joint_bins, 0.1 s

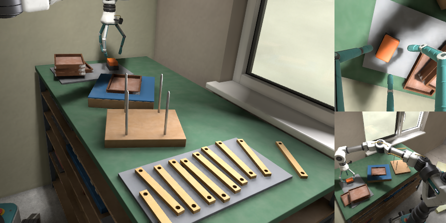R joints 102 49 -115 47 -73 80 74, 668 -473 893, 0 0 -100, -19 98 0, 91, tips 0 -53 199, 45 26 200, -45 26 200. Torso joints 322. Base. Camera -809 -496 1290, 88 -18 -44, -16 -98 8

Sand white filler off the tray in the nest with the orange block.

126 129 128 130 128 125 127 134 128 128 128 128 128 128 128 128 128 128 128 128 128
